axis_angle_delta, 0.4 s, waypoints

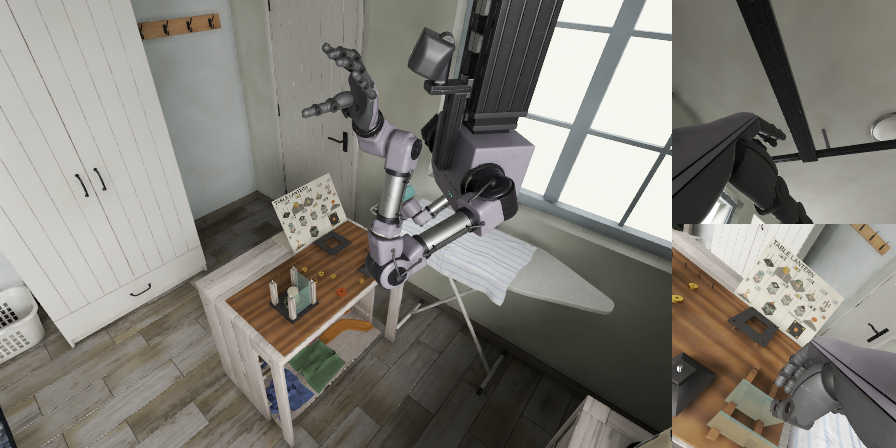R 129 -412 170, 0 0 -100, 64 -77 0, 16, tips 15 31 124, 22 63 125, 5 62 125, -11 40 66, -27 38 60. L 512 331 1127, 86 44 25, 36 -18 -92, 96, tips 15 12 123, 26 -105 124, 5 -106 125, -16 -106 122, -40 -102 103. Base. Camera 564 984 1322, -10 -79 -61, -99 12 0

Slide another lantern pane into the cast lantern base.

right position: 0.2 -0.2 -4.1; rotation: 0.55 -0.31 -0.78 0.1; gripper: 1.6; thumb: 0.0 0.0 0.0; index: 0.0 0.1 0.0; middle: 0.0 -0.1 0.0; ring: 0.0 0.0 0.0; little: 0.0 0.0 0.0
left position: 0.0 0.0 0.0
base: 0.0 0.0 0.0
